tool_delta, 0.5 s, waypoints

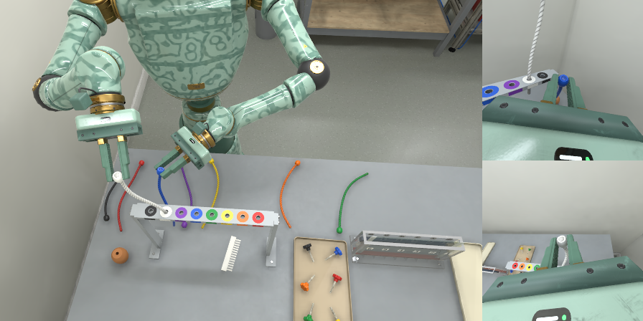R -244 557 298, 15 52 -84, -98 -1 -18, 18. L -208 736 406, -75 14 -64, -65 0 76, 18. Base. Camera 1109, 0 86 51, 100 0 0

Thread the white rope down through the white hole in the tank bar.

R466488518499504501482 L505459445508492497482
